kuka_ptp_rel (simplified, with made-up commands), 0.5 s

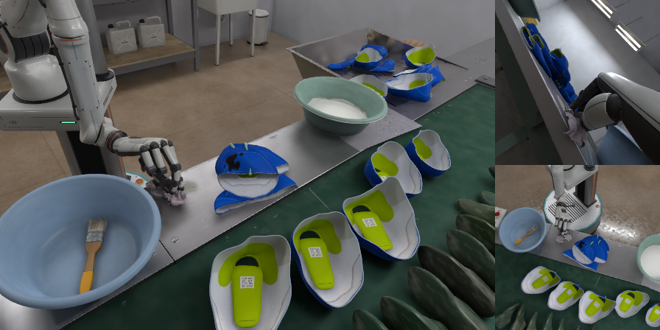R joints -45 45 137 25 -105 8, 438 443 823, 65 45 -61, 12 73 67, 0, tips 22 60 176, 35 75 180, 9 68 177, -14 61 79, -31 60 72. Torso joints 503. Camera 1092 543 1447, -76 12 -64, 10 99 6

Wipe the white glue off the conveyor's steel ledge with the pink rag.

PTP_REL {A1 2.65, A2 0.08, A3 -0.86, A4 -3.16, A5 1.07, A6 -0.45}
